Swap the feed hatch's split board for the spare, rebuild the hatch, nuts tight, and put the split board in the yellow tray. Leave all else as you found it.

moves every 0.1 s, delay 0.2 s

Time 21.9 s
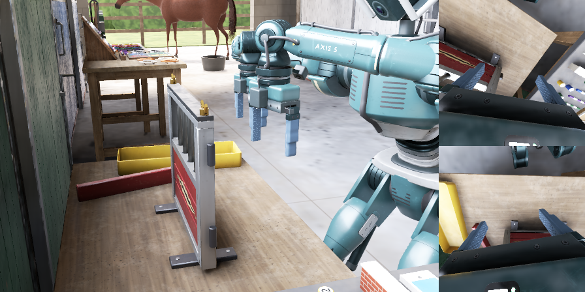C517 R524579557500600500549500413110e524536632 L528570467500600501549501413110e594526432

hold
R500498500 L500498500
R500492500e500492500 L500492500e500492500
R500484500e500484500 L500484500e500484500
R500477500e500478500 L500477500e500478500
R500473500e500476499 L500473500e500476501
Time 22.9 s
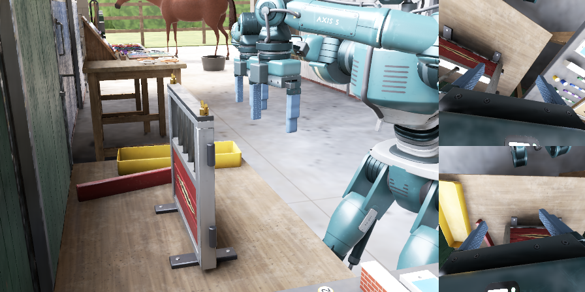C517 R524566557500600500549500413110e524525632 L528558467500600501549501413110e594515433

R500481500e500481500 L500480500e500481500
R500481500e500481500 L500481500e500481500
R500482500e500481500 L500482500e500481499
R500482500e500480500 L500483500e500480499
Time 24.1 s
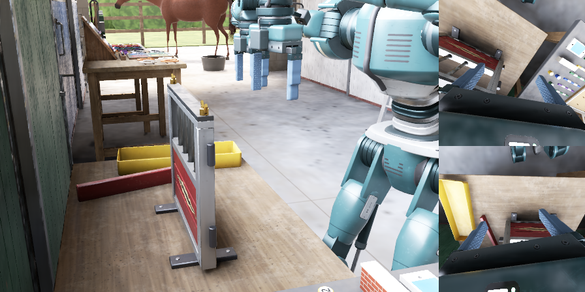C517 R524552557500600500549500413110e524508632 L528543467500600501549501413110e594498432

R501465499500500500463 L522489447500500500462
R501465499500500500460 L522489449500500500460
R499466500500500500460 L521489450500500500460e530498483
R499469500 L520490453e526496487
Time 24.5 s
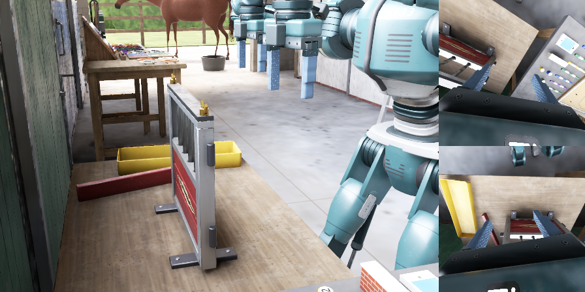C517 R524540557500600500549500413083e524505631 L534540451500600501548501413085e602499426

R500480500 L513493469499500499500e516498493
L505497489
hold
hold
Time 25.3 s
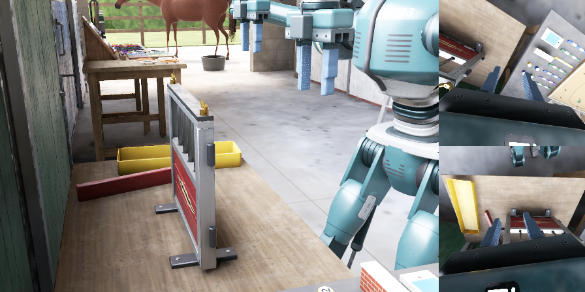C517 R524530557500600500549500413048e523501628 L541536435501600500548500412049e612498420

R507502491495505496500e502498502
R509502487493507494500
R512501484492508493500 L500500500
R515501481491510491500
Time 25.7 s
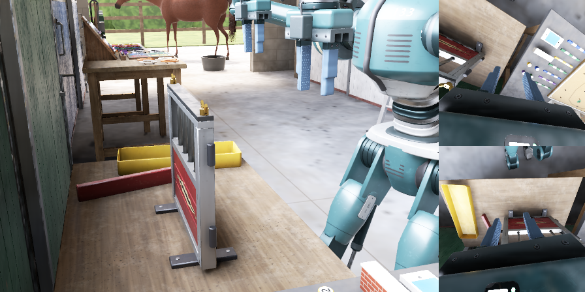C517 R526531554504600495544494410048e523501628 L541536436501600500548500412049e612498420

R518500478490512489500e500501500
R519498476489515486500e501501502
R521495474489517483500e501501502
R522492472489518481500e500503502
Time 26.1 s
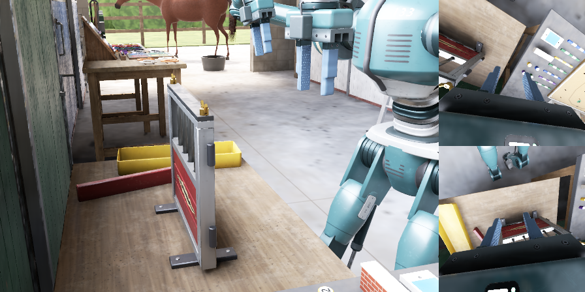C517 R533531546517597481527477407048e523501628 L541536436501600500548500412049e612498420

R523488469488520478500e501502502
R524484468489522475500
R523480468490524471500
R520475467491525467500
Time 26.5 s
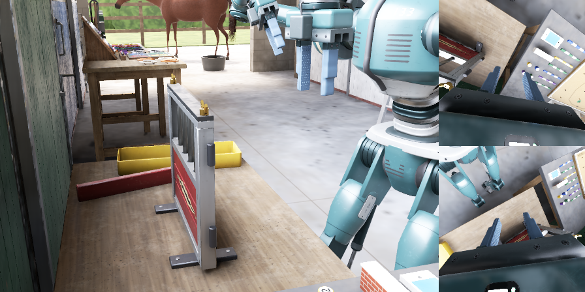C517 R542527534535584459491460409048e523502629 L541536435501600500548500412049e612498420

R515470467491526464500e501504503
R510466468493527461500e501503502
R505463470494527457500e502502503
R498462472495527453500e501506503
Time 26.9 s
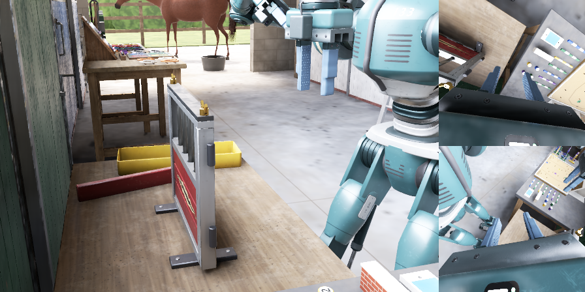C517 R550516520550557435442467426048e523504629 L541536435501600500548500412049e612498420

R488461474496526451500e501504504
R479462477497526448500e500506501
R470465480497525446500e500506502
R462471485497524443500
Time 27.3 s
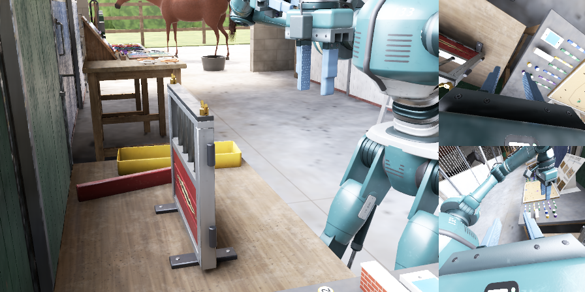C517 R548500509547519414412517456048e523505630 L541536436501600500548500412049e612498420

R453478489497524442500
R447486494496524441500
R442494498494524441500
R438502496493524444500e495502493
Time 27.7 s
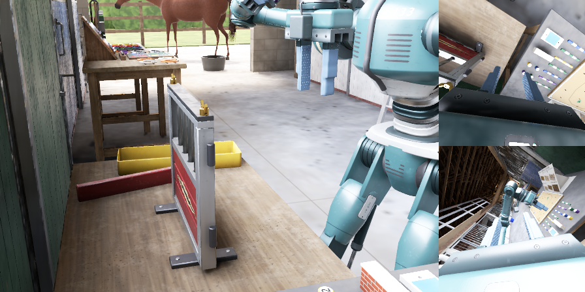C517 R531489503516490402444581483048e524507631 L541536436501600500548500412049e612498420

R438507487495523451500e488497480
R445511478499520460500e484492469
R455519474504518465500e483491463
R463526474507517467500e485489461
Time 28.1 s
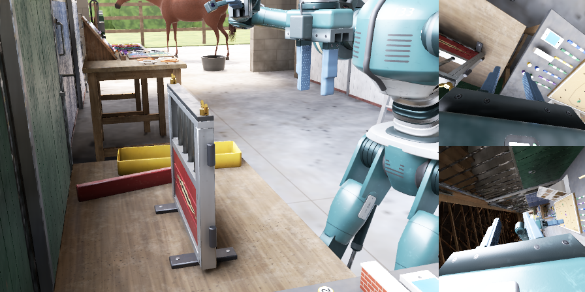C517 R506490499473488404511598485048e521507628 L541536436501600500548500412049e612498420

R473534476510516468500e487491461
R480539481512516468500e490491463
R483541489512517466500e493491466
R484541500511521465500e495493470
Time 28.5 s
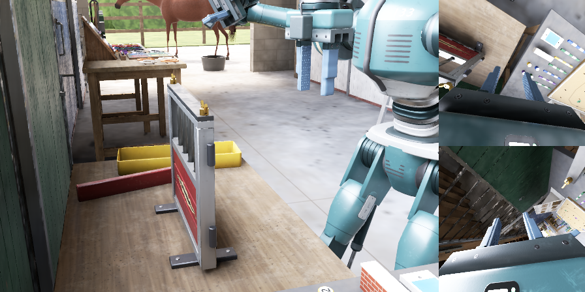C517 R492502488452518414553584488048e515504612 L541536436501600500548500412049e612498420

R487540509511524464500
R494537515511525464500
R498533521511526465500
R501526527510528467500
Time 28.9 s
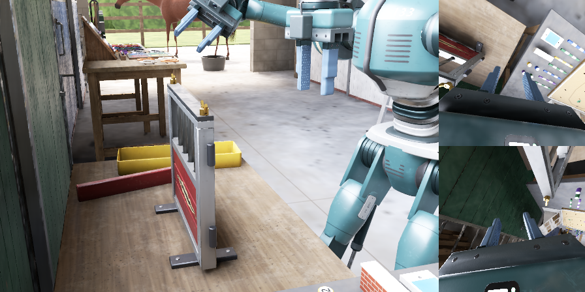C517 R486519489448557436583551478048e513501600 L541536436501600500548500412049e612498420

R502519531509529470500
R504514531509529473500
R507510529509526476500
R510506527509523479500
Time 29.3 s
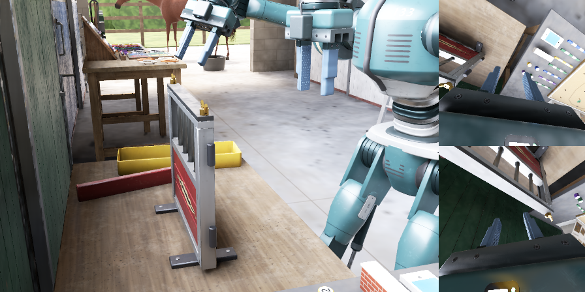C517 R487529500462586465584516448048e513499593 L541536436501600500548500412049e612498420

R512502524508521482500
R512500521508518484500
R511499518508515486500
R510498515507512488500
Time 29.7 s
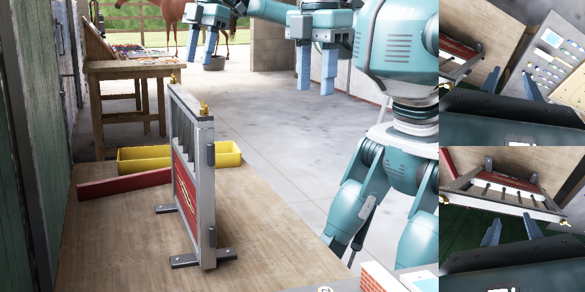C517 R491531511482597486565501424048e513498590 L541536436501600500548500412049e612498420

R509497512506510491500
R507497509504507493500
R505498506503505495500
R503499504502503497500
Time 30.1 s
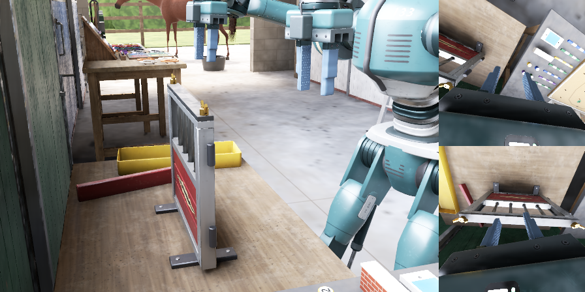C517 R495530517496600498552500414048e513497589 L541536436501600500548500412049e612498420

hold
hold
hold
B502499497
B509496485
